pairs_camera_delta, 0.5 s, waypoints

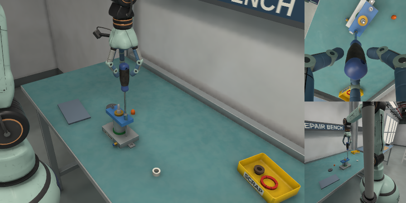R -94 -104 906, -3 84 55, 73 -35 58, 43, tips 0 -30 147, 26 15 147, -25 14 146. Base. Camera 1591, 3 -83 -55

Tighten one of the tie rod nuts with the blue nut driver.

position x=+0 y=+0 z=+0 rotation rx=+2.3 ry=-53.4 rz=-34.9 grip=-1 thumb thumb_x=+0 thumb_y=+1 thumb_z=+0 index index_x=-1 index_y=+0 index_z=+0 middle middle_x=+0 middle_y=+0 middle_z=+0 | base forward=+0 left=+0 turn_left=+0.0
